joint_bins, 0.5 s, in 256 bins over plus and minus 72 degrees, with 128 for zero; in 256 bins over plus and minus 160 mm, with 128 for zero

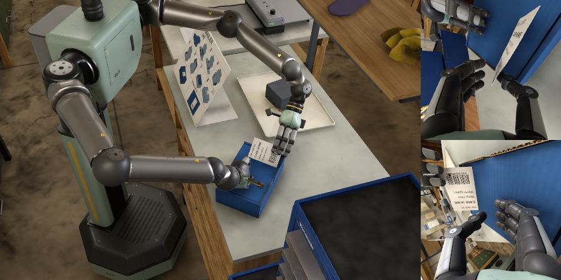R joints 83 42 -105 84 -31 28 -124, 612 -83 104, 7 74 -67, -7 -67 -74, 15, tips 0 -17 145, 23 15 146, 0 16 148, -23 15 147. L joints 87 15 -116 43 -32 57 66, 701 31 131, -8 -74 -66, -21 66 -72, 20, tips 0 19 145, 23 -18 146, 0 -19 147, -23 -19 146. Torso joints 809. Base. Camera 829 -1003 1225, -25 65 -72, 94 35 -1

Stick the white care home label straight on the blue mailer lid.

129 129 129 131 127 127 129 38 128 128 128 128 128 128 128 128 127 128 128 128 129 129 129 130 127 127 128 38 128 129 128 128 131 128 128 131 128 128 129 128 128 128 128 128
